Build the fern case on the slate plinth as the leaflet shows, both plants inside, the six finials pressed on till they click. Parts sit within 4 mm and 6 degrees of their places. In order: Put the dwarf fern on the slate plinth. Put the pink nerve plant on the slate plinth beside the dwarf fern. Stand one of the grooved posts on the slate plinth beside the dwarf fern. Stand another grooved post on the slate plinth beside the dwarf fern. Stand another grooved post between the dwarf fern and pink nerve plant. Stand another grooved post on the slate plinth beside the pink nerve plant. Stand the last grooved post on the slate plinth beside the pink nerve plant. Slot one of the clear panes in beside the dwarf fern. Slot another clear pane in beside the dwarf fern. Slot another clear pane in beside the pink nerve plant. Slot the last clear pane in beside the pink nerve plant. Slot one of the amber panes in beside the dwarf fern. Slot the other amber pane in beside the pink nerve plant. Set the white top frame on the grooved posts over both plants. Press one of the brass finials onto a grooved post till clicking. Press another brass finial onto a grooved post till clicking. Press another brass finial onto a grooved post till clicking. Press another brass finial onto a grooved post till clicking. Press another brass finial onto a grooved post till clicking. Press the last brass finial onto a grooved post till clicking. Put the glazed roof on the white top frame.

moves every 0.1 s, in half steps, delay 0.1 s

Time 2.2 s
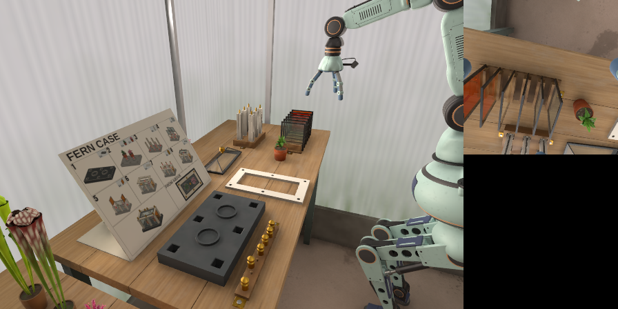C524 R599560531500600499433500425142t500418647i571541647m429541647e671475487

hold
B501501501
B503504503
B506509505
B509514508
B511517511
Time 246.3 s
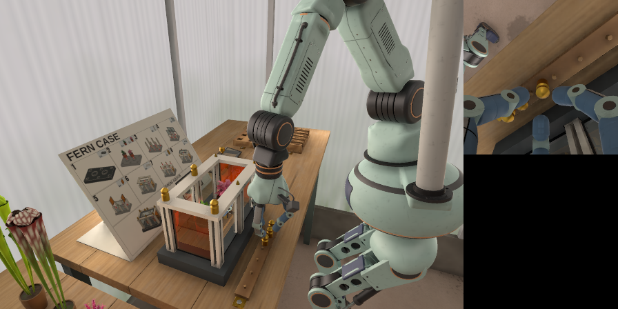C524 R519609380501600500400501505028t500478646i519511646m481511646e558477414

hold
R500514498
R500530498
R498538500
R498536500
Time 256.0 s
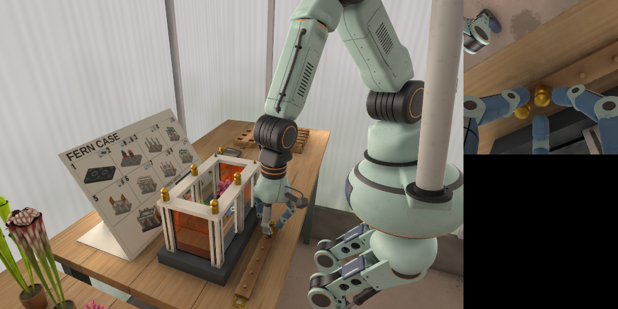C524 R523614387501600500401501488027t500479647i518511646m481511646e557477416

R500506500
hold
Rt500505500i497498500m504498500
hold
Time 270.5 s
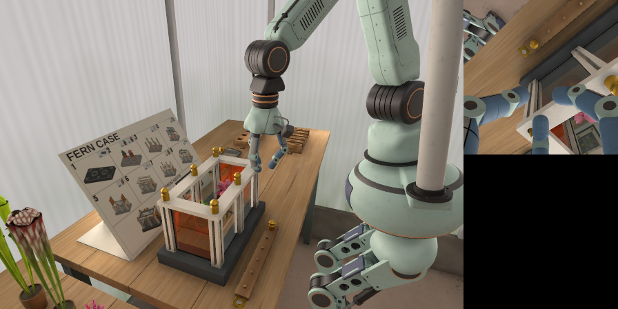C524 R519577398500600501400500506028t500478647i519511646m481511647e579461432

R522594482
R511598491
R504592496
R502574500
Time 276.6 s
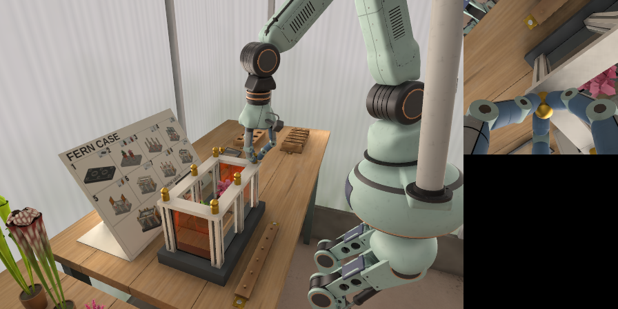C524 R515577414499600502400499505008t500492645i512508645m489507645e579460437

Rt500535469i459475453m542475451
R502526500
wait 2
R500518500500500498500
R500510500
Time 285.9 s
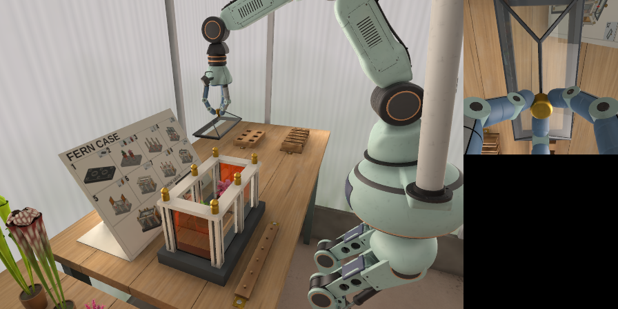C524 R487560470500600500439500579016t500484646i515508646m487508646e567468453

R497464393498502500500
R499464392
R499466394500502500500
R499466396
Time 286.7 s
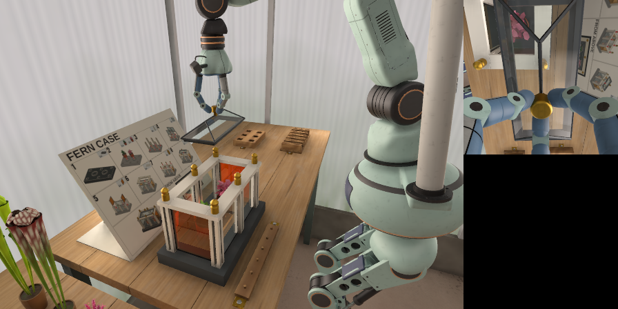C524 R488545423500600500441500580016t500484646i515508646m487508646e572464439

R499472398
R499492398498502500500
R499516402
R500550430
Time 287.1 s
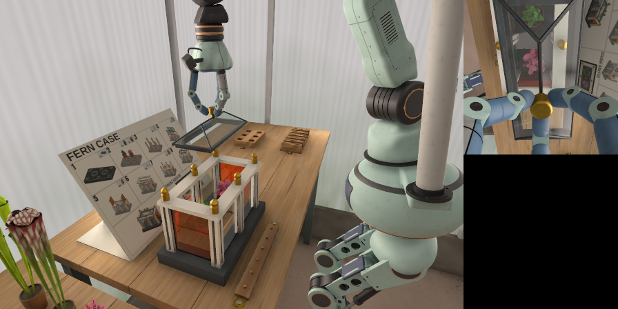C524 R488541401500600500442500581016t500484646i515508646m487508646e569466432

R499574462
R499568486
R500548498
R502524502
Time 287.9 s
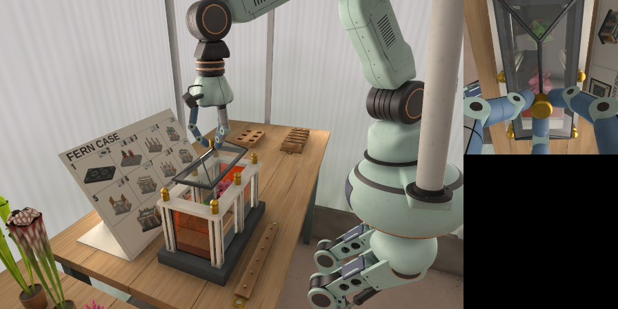C524 R488557393500600499442501581016t500484646i515508646m487508646e564469427

R500502500500502498500
R500508500502504498500
R500516500502504498500
R500526500
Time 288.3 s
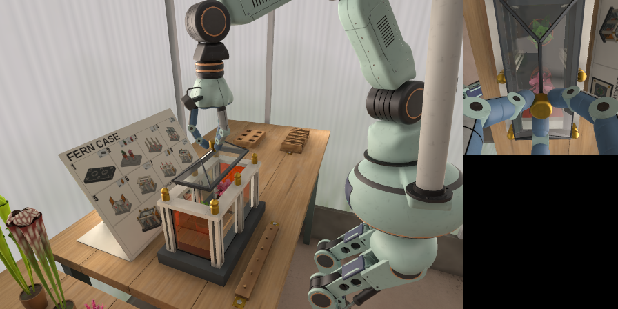C524 R488558393501600500443500582016t500484646i515508646m487507646e564470427

R500532502500502500500
R500532502
R500520500
hold
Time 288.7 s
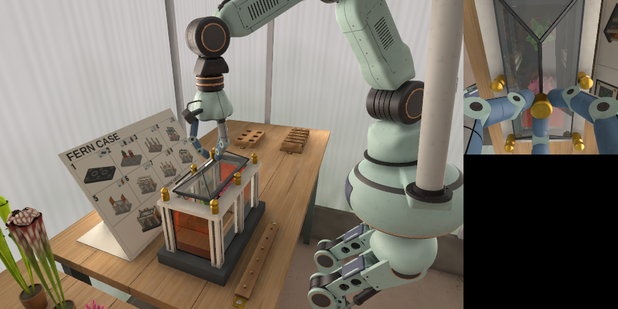C524 R488565393501600500444500583016t500484646i515508646m487507646e562471426

hold
hold
R500504498500498500500
R500508498
R500510500
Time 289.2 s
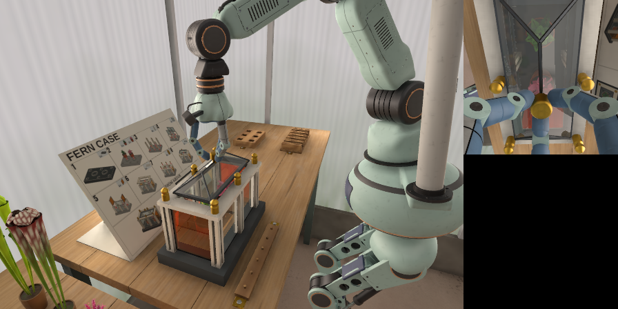C524 R488566393501600500444500583016t500484646i515508646m487507646e561471426

R500510500502500500500
R500506500
R500502500
hold
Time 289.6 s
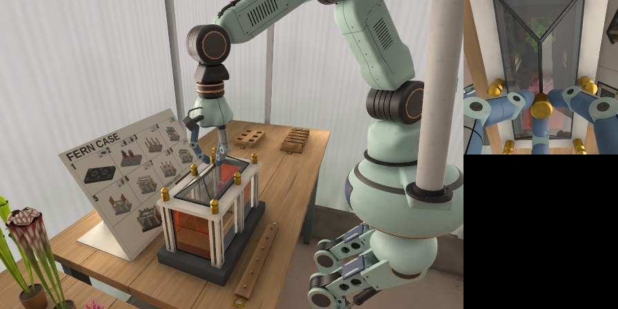C524 R488568393501600501444500583016t500484646i515508646m487507646e561472425

hold
R500500500t500506497i492495496m506496497
Rt500501500i499500500m501500500
Rt500498500i502501500m498501500
Rt500496500i503502500m497502500
Rt500491500i507504500m492505500
Rt500491500i508505500m492505500
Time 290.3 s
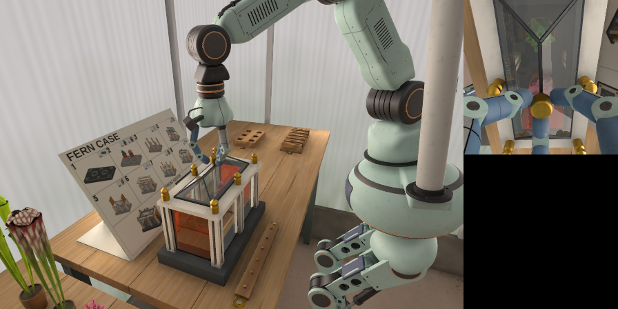C524 R488568393501600501444500583022t500481646i517510646m484509646e561472425

Ri505503500
hold
R500490500t500500501
R500472500t500500501
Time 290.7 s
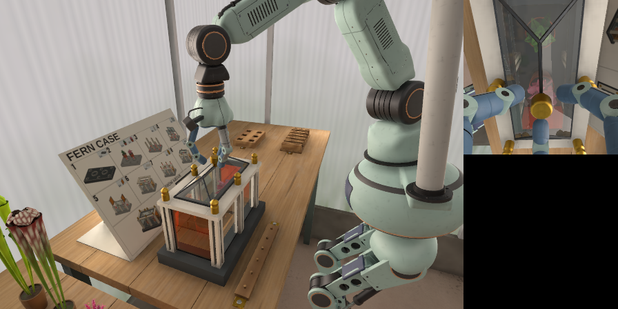C524 R488568393501600501444500583038t500473646i523513646m477513646e561472425

R506448497
R519424492
R540420483
R561434471
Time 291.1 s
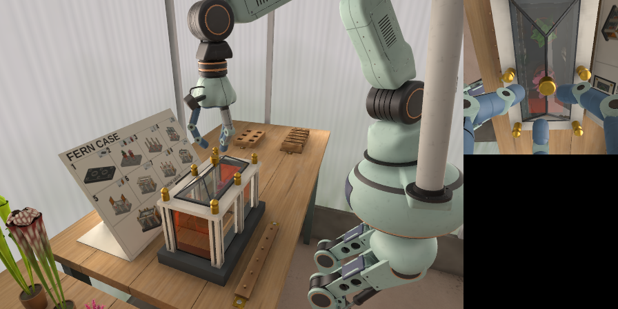C524 R491555392501600501444499583038t500473647i523513646m477514646e565469426

R565454469500500498500
R552472476
R531484485
hold
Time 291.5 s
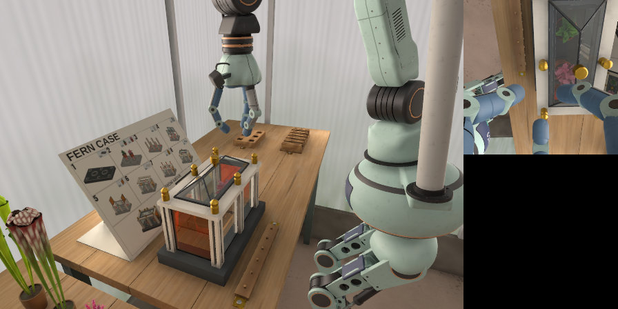C524 R503546386501600501444499583038t500473647i523513646m477514646e575463428

R502500500
hold
R500500500
hold
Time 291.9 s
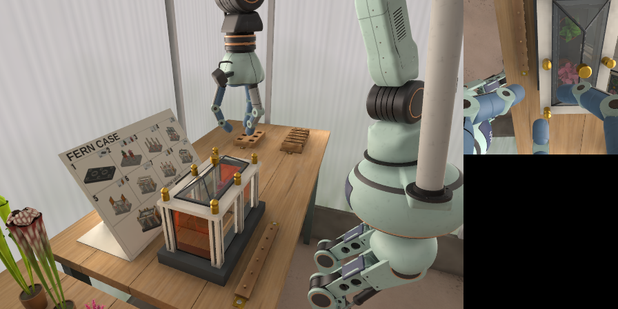C524 R504545386502600501444500583038t500473647i523513646m477514646e576462428

hold
hold
hold
hold
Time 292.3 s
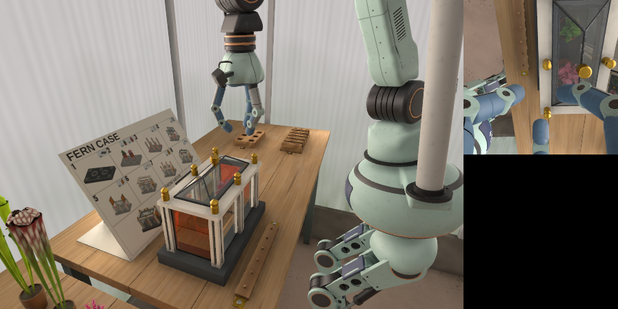C524 R504545386502600501444500583038t500473647i523513646m477514646e576462428

hold
hold
hold
hold
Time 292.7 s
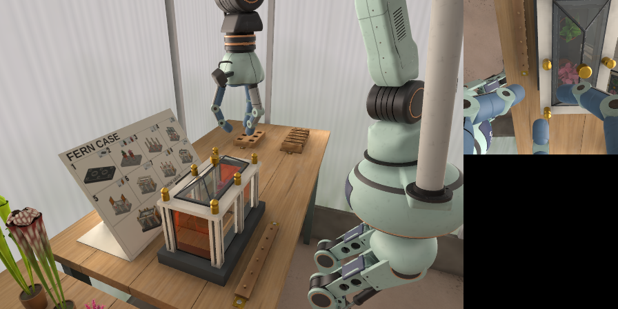C524 R504545386502600501444500583038t500473647i523513646m477514646e576462428

done
